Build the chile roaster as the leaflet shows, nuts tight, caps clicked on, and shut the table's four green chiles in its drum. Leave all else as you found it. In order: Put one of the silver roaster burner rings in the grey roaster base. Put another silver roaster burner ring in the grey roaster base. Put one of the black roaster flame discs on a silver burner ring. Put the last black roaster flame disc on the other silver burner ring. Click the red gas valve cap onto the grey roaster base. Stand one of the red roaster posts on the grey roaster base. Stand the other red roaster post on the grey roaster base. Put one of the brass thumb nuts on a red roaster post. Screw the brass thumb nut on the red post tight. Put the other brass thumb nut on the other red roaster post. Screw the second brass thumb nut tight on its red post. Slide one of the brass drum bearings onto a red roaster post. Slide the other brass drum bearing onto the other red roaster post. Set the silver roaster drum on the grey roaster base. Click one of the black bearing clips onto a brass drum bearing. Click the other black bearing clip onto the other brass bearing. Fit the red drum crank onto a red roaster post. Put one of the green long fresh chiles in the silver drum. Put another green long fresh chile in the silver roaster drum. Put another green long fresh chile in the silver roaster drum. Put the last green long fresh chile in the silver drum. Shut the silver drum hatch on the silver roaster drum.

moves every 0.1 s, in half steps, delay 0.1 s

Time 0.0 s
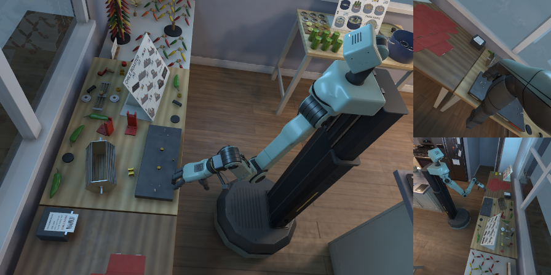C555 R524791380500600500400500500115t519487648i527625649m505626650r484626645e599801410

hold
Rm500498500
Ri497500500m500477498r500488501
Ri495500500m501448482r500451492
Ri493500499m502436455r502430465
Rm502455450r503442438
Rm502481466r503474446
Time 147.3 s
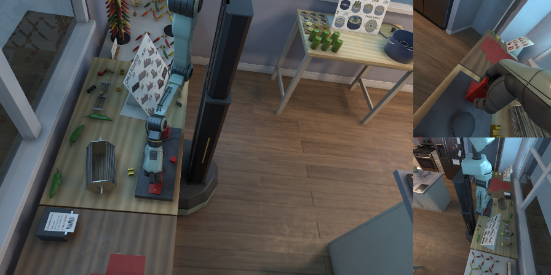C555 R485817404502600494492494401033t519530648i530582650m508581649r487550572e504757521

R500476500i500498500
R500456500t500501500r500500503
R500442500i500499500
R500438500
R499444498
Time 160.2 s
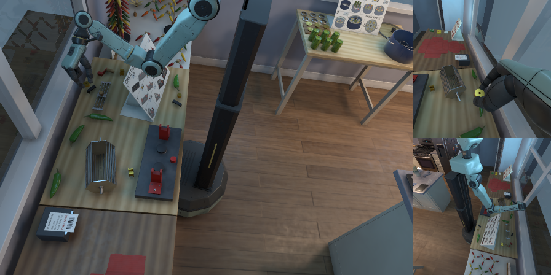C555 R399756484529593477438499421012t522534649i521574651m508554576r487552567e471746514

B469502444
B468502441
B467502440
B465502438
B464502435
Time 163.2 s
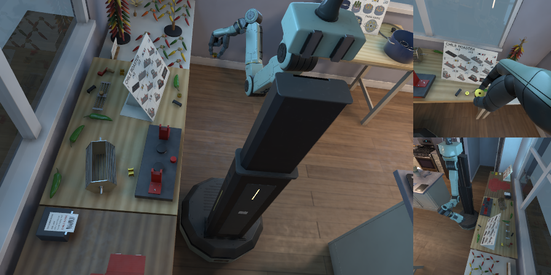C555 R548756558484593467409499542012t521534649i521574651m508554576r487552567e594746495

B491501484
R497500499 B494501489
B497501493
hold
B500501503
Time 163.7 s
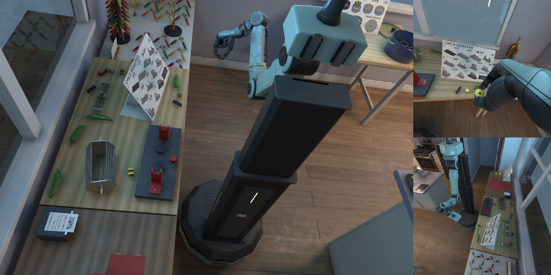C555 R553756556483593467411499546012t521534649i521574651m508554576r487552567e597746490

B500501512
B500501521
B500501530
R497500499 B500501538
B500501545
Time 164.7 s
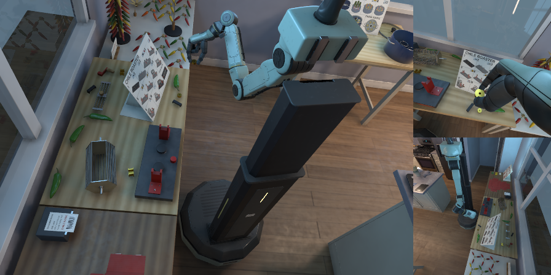C555 R516756538493593464402499519012t520534649i521574651m508554576r487552567e579746488

R500498498 B499501566
B499501565
R500500500 B499501563
B500501560
B500501556
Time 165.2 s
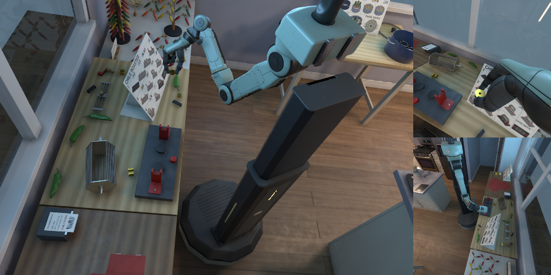C555 R490756514502593463400500494012t520534649i521574651m508554576r487552567e564746481

B499501550
B499501544
B499501538
R502498501 B499501530
B499501522
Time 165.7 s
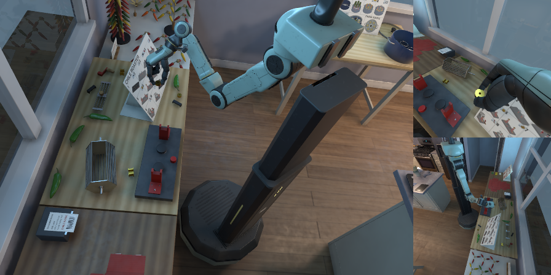C555 R477756496508593464402500478012t520534649i521574651m508554576r487552567e553746474

R501500503 B499501514
R503500503
hold
hold
hold
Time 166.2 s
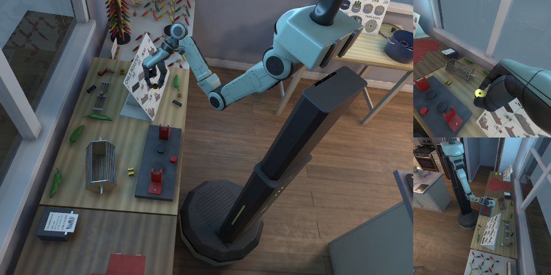C555 R474756490509593464404499474012t520534649i521574651m508554576r487552567e551746472

hold
R503520497 B500500500
R510542497
R515566495
R518584492
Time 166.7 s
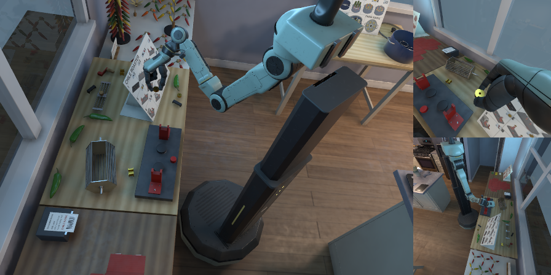C555 R476762490509593464404499474012t520534649i521574651m508554576r487552567e553747470

R521598491
R523608490500500500500t502512497i502487496r500500501
R526612489t502514496i502486495
R526610489t502516496i502484495
R526608489500502500500t502518495i503482494
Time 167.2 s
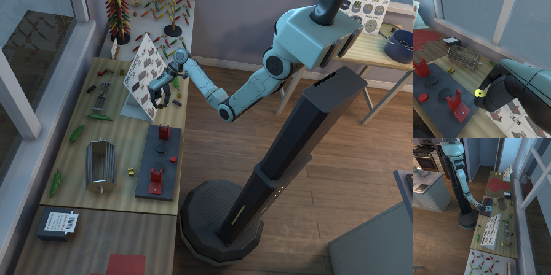C555 R482791487510592463404500473011t520534649i521573650m508554576r486552568e563753461

R528608490t502520494i503481493
R523598490t503521494i504480493
R519582490
R510560496i503480493
R505540498502502501500
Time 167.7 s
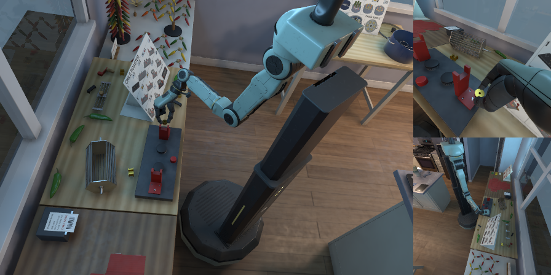C555 R488817484510592463403500474011t520534649i522573650m508554576r486552568e569755456

R502520501
Rt503517495i503483494
Rt502511497i502488496r500500499
Rt501509498i501490497
Rt501510498
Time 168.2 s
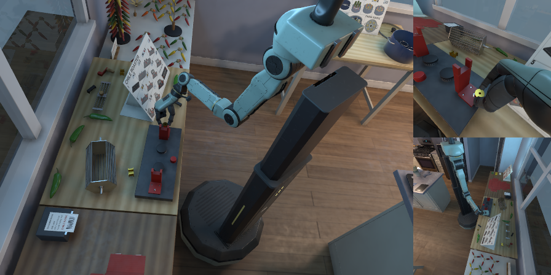C555 R488821484509593463403500475012t521533649i521573650m508554576r486552567e569755456

hold
hold
R502500484503500499500
R503502471504500500500
R503504477
R501506492
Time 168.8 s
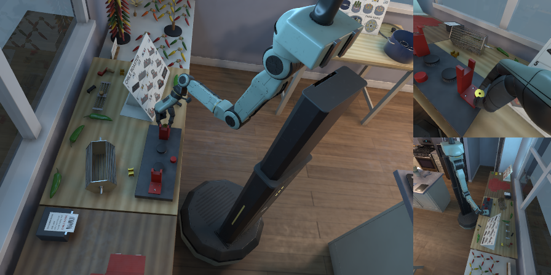C555 R489822482510593464403500475012t521533649i521573650m508554576r487552567e571756453

R498508499
R499508502
R499510502
R500512500
hold
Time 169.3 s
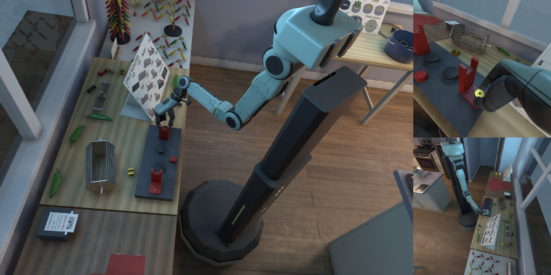C555 R489824480509593465403500475012t521533649i521573650m508554576r487552567e571756453

hold
hold
R502502501500516500500
R504502501500532500500
R506500500500538500500t501512497r500500501
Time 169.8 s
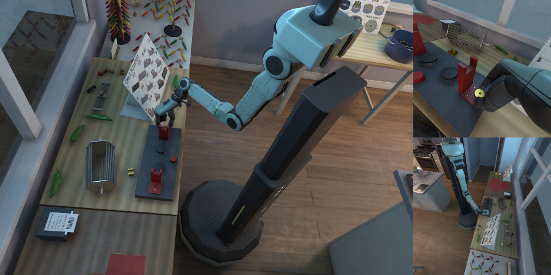C555 R489825481507593464401500483012t521533649i521573650m508554576r487552567e572756452

R504500500500538500500t502514497i502487496
R504502500500538500500t502515496i502485495
R504502500500538500500t503517496i503483495
R504500500502538501500t503518495i503481494
R504500500502536501500t503520494i503480493
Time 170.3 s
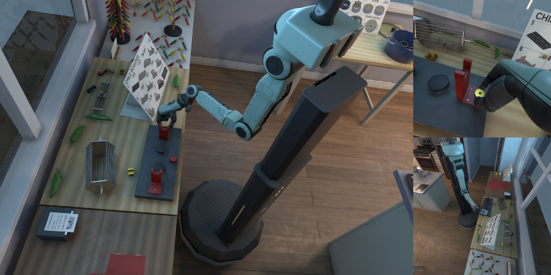C555 R489825481495593464401501515011t520534649i521574650m508554576r486552568e582758442

R503500499500522500500
hold
hold
Rt503512497i502487496
Rt501504499i501496499
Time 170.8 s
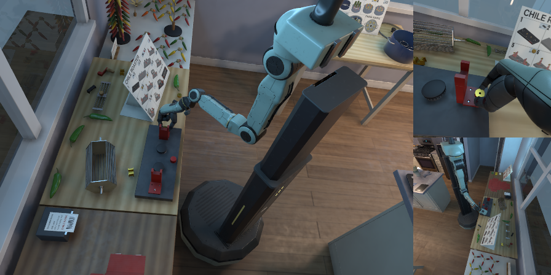C555 R489825481489593465405501531011t520534649i521574650m508554576r486552568e587758437

Rt499500500i500501500
hold
Rt500499500
Ri500501500
Rt500497500i499503500
Rt500495499i499507499m500498503r500499503
Rt500496500m500499504r500499506
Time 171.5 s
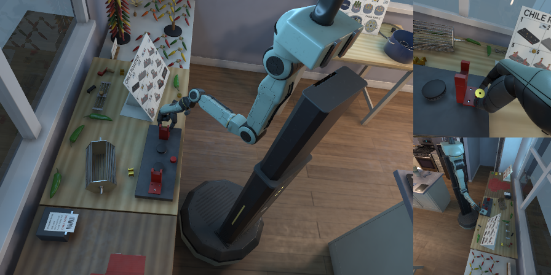C555 R489825481489593465405501531015t520532649i521577651m508554576r486552568e587758437

Rt500499500i500503500m500499509r500499506
R500500500t500502500m500501506r500499506
R502502494495492502500m500500504r500498505
R506502490490482503500m500500503r500498505
R507500488488478502500m500500503
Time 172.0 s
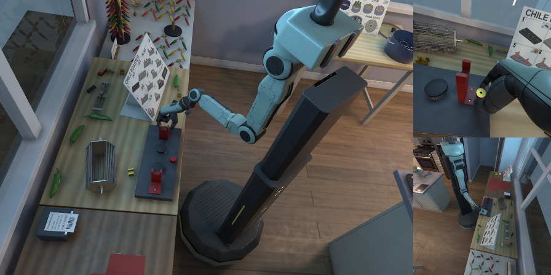C555 R490825480490592463404500527019t520530648i520582650m508553584r487549577e587758438

R509502488486476503500
R516502487486476503500m500500503
R523500490488480502500
R509500510491488501500
R495500533i500495499
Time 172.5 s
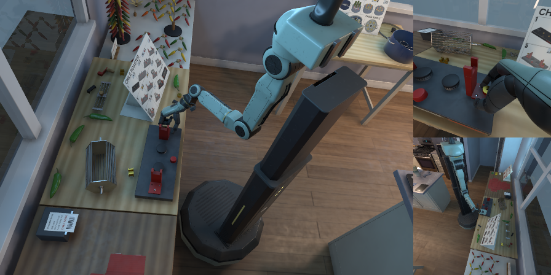C555 R494825476496587451400500507020t520530648i520586651m508553589r487548579e582758443

R501500546
R509500547501500498500i499492498
R477500532i500489498
R437500511i501489498
R455498484i500497500
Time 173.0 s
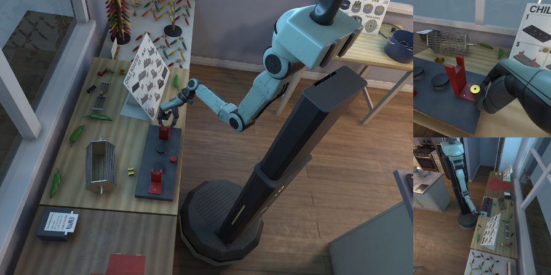C555 R489825485497586450400500505017t520530648i520580649m508553589r487548579e576757451

R491500464i500502500
R497502454i500503501
R493504452t507505501
R524502467t508510500i499502501
R561500488t505511499
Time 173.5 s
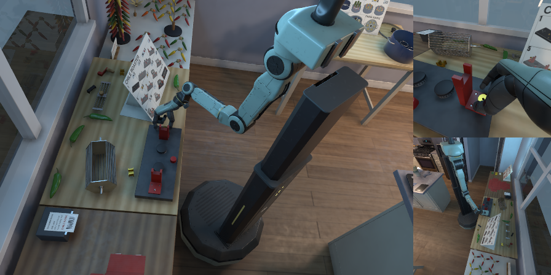C555 R486825477498587450400501505025t517523649i521581650m508553589r487548580e575757449

R546500514t501504499
R509500536t499499500
R503500546t498498500i500497499
R509500547i500493498
R475502531t499499500i501490498
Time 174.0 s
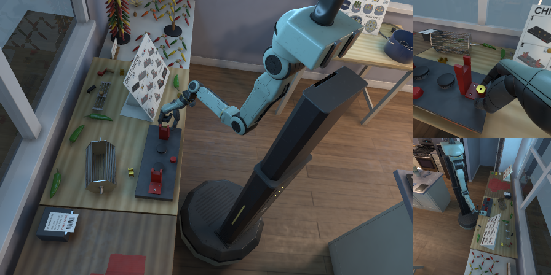C555 R493825482497587450400500505021t520531649i519589651m508553589r487548580e578757448

R438500510i501490498
R457498485i500498500
R493500465i500501501
R497500454i500502501
R493504452t507505500
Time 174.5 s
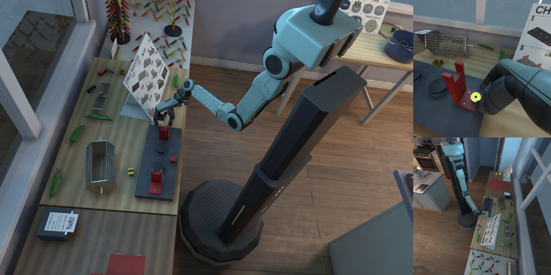C555 R486825481498587450400501505023t514525649i520581650m508553589r487548580e574757452

R524502467t508510500
R561500488t505511499
R546500514t501504500
R511500537t498499500
R505500547i499498499
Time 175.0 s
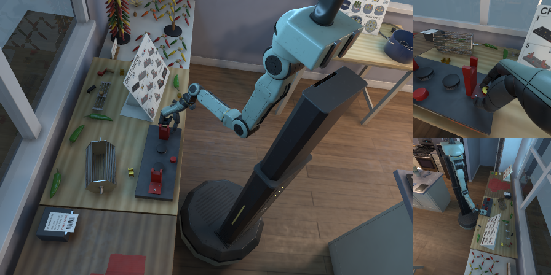C555 R493825477497587450400500505017t522533649i521585651m508553589r487548580e580758445

R509500547
R475502531i499490498
R438500510i501490499
R457498485i500497500
R493500465i500501500
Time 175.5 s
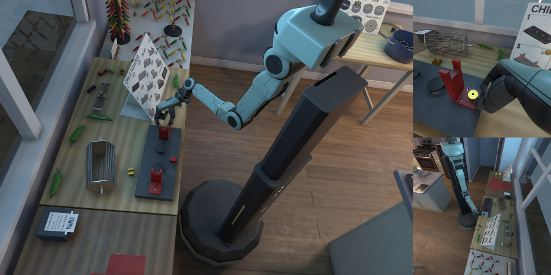C555 R486825485498586450400500505018t518529649i520580650m508553589r487548580e573756453

R497500454
R493504452t507505500
R526502467t508510499
R561500488t505511498
R546500514t501504499
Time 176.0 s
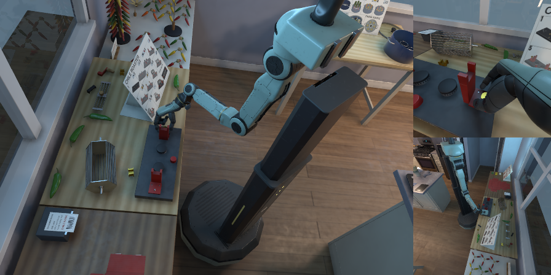C555 R490825476498587450400501505018t521531649i520581650m508553589r487548580e577758447

R509500536t499499500
R505500547t498498501
R509500547i499494499
R475502531i500490499
R438500510i500490499
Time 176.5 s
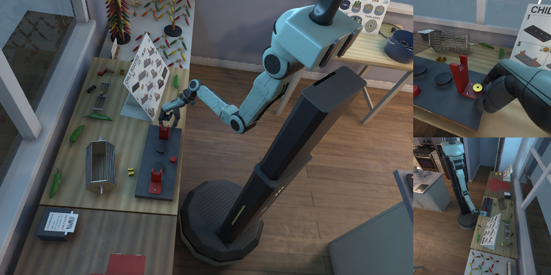C555 R493825484497586450400500506019t520531649i520585650m508553589r487548580e577757449

R457498485i500497500
R494500465i500501500
R497500454
R491502451t507505499i500502500
R524502467t508510499
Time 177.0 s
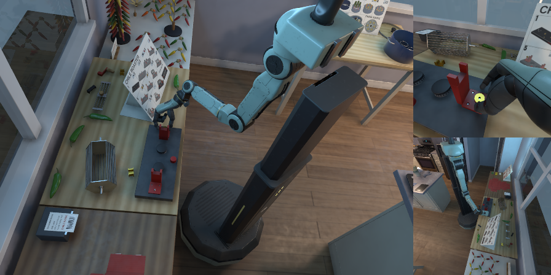C555 R486825479498587450400501505026t516522650i520581650m508553589r487548580e575757450

R563502489t505511498
R548502515t501504500
R510500534t498499500
R503500546
R509500547i499493499
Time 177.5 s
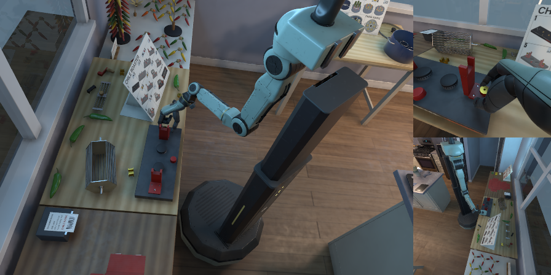C555 R493825479497587450400500505020t521532648i521589651m508553589r487548580e579758446

R475500531i499490499
R438498510i500490498
R457498485i500497499
R494500465i500501500
R499502454
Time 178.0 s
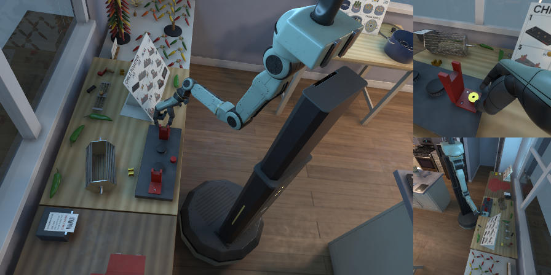C555 R486825484498587450400501505020t515527648i520579649m508553589r487548580e573756453

R493504452t506505501
R524502467t508510500i500501500
R561500488t505511499
R546500514t501504499
R510500534t499499500
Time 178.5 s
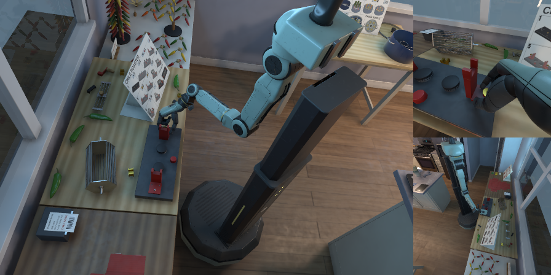C555 R493825476497587450400500506016t522533649i520582650m508553589r487548580e580758445

R505500547t498498500
R515500547t498498500i499494499
R518500529i500490499
Ri500489499
hold
